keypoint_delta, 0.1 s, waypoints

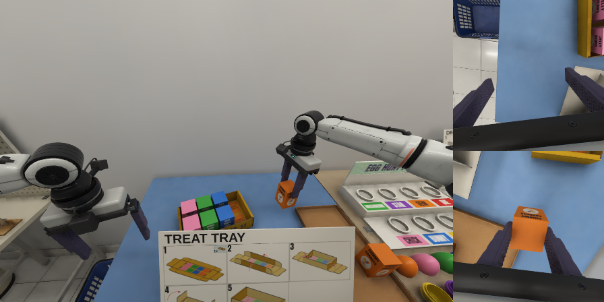R 233 422 398, 1 100 0, -30 1 95, 54. L -286 416 203, 0 100 0, 94 0 34, 128. Base. Camera 1379, 0 54 84, 100 0 0

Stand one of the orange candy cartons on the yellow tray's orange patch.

R437498510496500504502500496 L499501500502499501502500500 B500500500
